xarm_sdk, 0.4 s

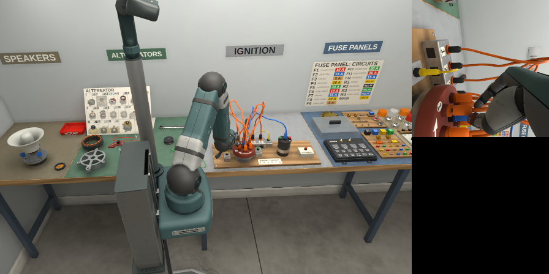R 377 465 1006, 69 25 -67, -9 96 27, 3, tips 15 34 124, 16 60 125, 7 44 71. Base. Camera 50 -699 1895, 10 81 -58, 99 -14 -2
arm.set_servo_cartesian([376.9, 465.4, 1006.0, 158.3, 43.6, 170.0])
arm.set_gripper_position(22)
arm.move_thumb(14.7, 34.5, 123.8)
arm.move_index(15.6, 59.9, 125.3)
arm.move_middle(6.5, 44.1, 70.8)
base.move(0.0, 0.0, 0.0)

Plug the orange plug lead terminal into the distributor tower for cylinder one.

arm.set_servo_cartesian([376.2, 467.4, 999.3, 171.4, 34.8, 176.1])
arm.set_gripper_position(89)
arm.move_thumb(15.8, 28.6, 124.4)
arm.move_index(15.2, 64.4, 125.8)
arm.move_middle(6.5, 43.1, 74.0)
